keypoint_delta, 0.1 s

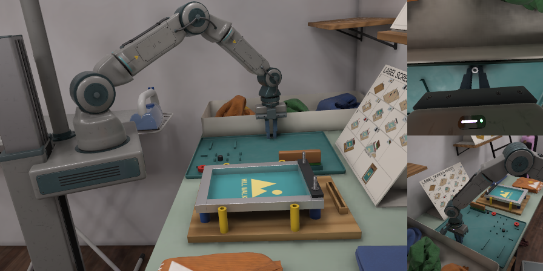R 215 440 1244, 0 100 0, 100 0 -9, 14. Base. Camera 1256, -3 32 95, 99 10 0

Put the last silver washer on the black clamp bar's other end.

R500494497514500498487500501 B500500500
